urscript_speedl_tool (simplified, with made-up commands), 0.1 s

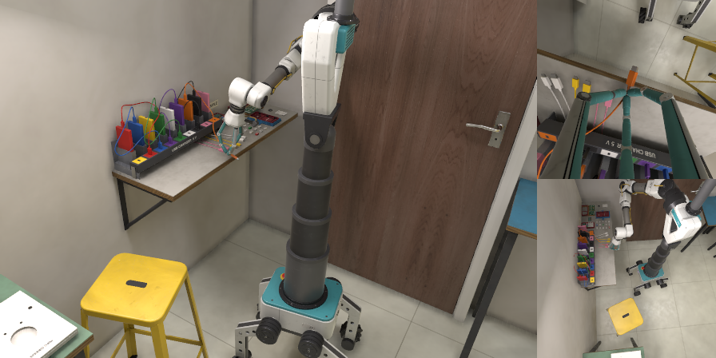R -128 885 1661, -18 97 17, -69 0 -73, 3, tips 0 -7 200, 6 5 200, -7 4 200. Base. Camera 1737, 2 52 85, 100 -4 0

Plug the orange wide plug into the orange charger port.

speedl(in_tool([0.128, -0.010, 0.085, -0.11, -1.03, -0.43]), a=5)
rq_move(255)
set_thumb([0.000, 0.000, 0.000])
set_index([0.000, 0.000, 0.000])
set_middle([0.000, 0.000, 0.000])
set_base([0.000, 0.000, 0.00])
